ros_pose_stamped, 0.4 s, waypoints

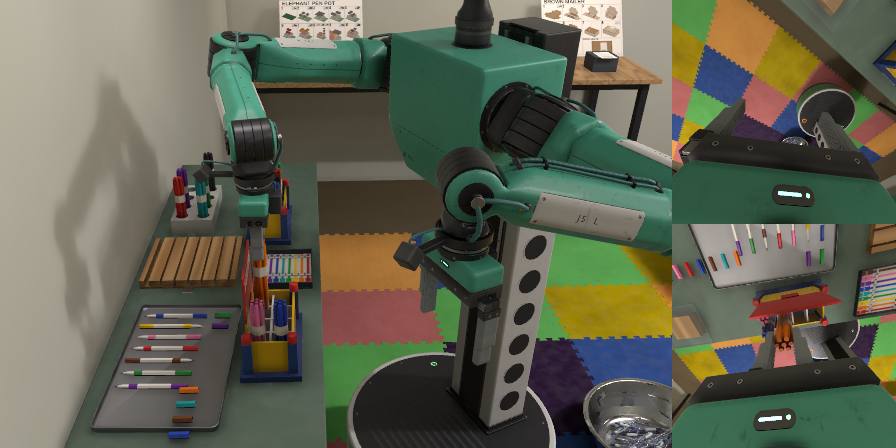R 559 96 248, 0 -1 -100, -40 -92 1, 25. L 436 516 320, 0 0 -100, 0 -100 0, 110. Base. Camera 879 1067 850, -39 -79 -48, -90 44 0
right_pose: {position: {x: 0.5589, y: 0.0959, z: 0.2478}, orientation: {x: 0.979, y: -0.205, z: 0.000, w: 0.003}}
right_gripper: {position: 0.0254}
left_pose: {position: {x: 0.4365, y: 0.5164, z: 0.3202}, orientation: {x: 1.000, y: 0.000, z: -0.001, w: 0.001}}
left_gripper: {position: 0.1100}
base: {forward: 0.0000, left: 0.0000, turn_left: 0.000}

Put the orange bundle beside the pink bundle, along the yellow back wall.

right_pose: {position: {x: 0.5657, y: 0.0951, z: 0.2013}, orientation: {x: 0.980, y: -0.201, z: -0.001, w: -0.004}}
right_gripper: {position: 0.0004}
left_pose: {position: {x: 0.4363, y: 0.5160, z: 0.3204}, orientation: {x: 1.000, y: -0.001, z: -0.001, w: 0.001}}
base: {forward: 0.0001, left: 0.0001, turn_left: 0.000}
